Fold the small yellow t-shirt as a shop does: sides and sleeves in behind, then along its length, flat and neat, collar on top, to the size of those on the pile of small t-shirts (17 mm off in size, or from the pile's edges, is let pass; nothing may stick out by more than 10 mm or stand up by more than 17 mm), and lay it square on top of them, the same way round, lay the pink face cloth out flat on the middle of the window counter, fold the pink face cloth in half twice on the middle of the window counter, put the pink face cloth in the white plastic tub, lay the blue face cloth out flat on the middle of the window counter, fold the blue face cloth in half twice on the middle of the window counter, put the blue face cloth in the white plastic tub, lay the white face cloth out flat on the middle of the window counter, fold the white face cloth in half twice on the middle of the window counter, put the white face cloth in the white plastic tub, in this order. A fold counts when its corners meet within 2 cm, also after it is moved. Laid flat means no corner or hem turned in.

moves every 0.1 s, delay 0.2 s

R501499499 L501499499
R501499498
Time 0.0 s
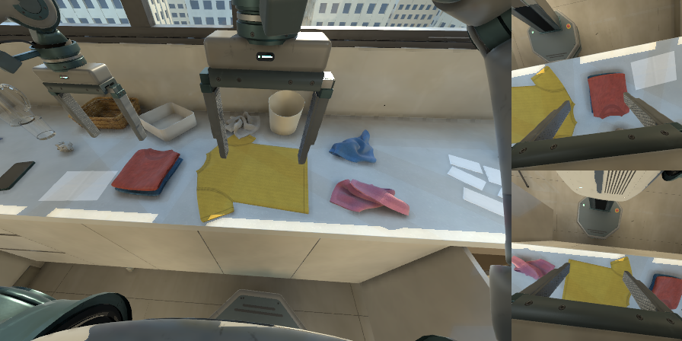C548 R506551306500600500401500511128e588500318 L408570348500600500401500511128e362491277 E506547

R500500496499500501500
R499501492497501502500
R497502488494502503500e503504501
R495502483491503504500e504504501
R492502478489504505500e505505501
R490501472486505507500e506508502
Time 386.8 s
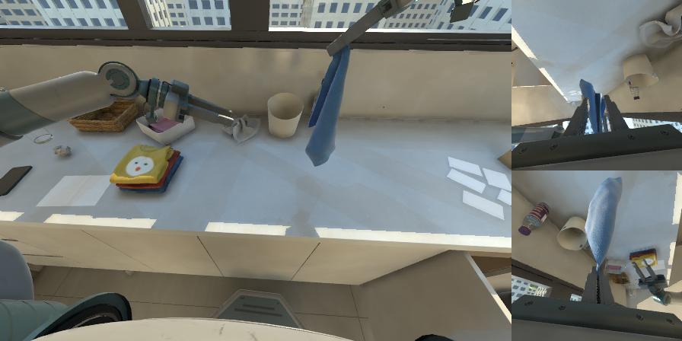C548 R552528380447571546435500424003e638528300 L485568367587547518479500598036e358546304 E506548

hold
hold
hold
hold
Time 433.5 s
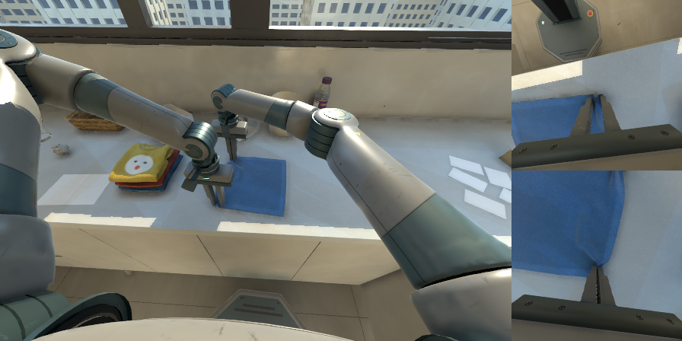C548 R479627384500600500401500513003e548558333 L471627329500600500401500513020e395522331 E506548

L504502498500500500496
L503502499
L502502499500500500497
hold
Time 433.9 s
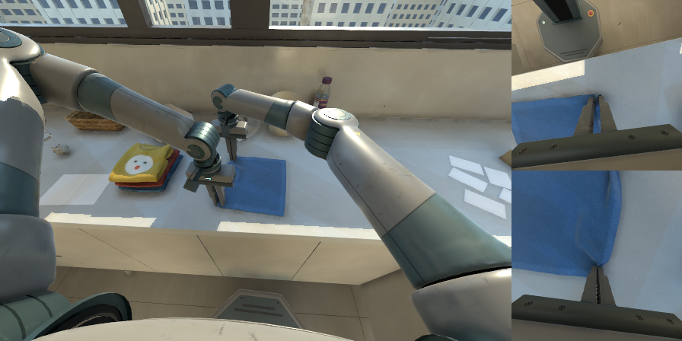C548 R479627384500600500401500513003e548558333 L472627329500600501401500513012e396522332 E506548

L501501499500500500497
hold
L501502499499500501497
hold
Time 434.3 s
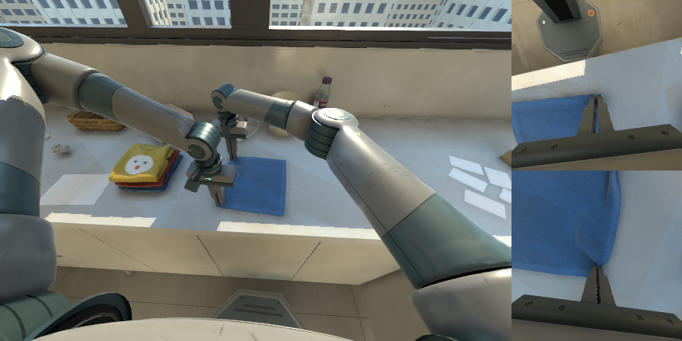C548 R479627384500600500401500513003e548558333 L473627329500600501401500513006e397522332 E506548

hold
L501501499500500500500
R502499499 L501499499
R504495498 L503496499500500500505
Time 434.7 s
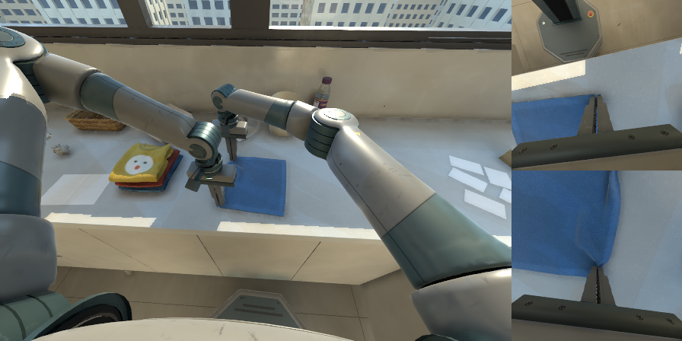C548 R479627384500600500401500513003e548558333 L473627329500600500401500513004e397522332 E506548

R506490498e505492501 L505491498e506492500
R509486498 L507487498500500501505
R510482497500500501500 L509484497
R511482496 L510483497
R511481497 L510483497501500501500
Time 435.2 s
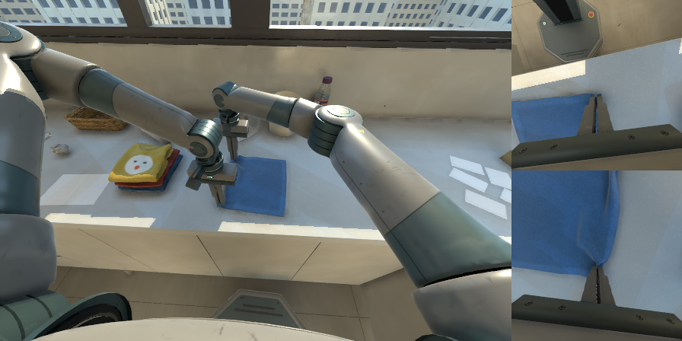C548 R481625384500600500401500513003e550556333 L474625329500600500401500513005e399520332 E506548

R512481498500500501500 L511482498
R513480497500500502500 L513482497500500502500
R516479497 L515482497500500502500
R518479496500500502500 L517481497500500503500
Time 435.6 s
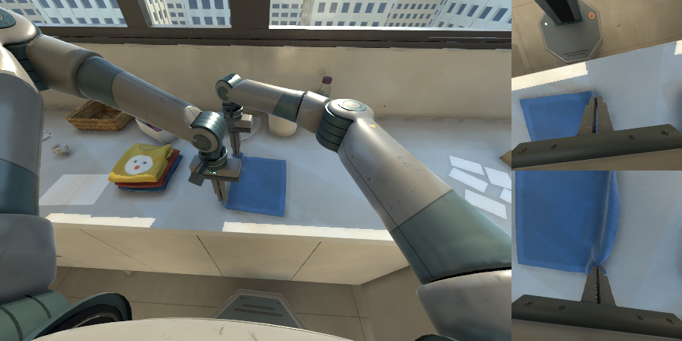C548 R484619383499600500401499513003e555553333 L477620328499600501401499513005e402515332 E506548

R520479496500500503500 L518481497500500503500
R521479496500500503500 L519482496500500503500
R523481496500500503500 L521483496501500503500
R525484496500500504500 L523485496501500504500
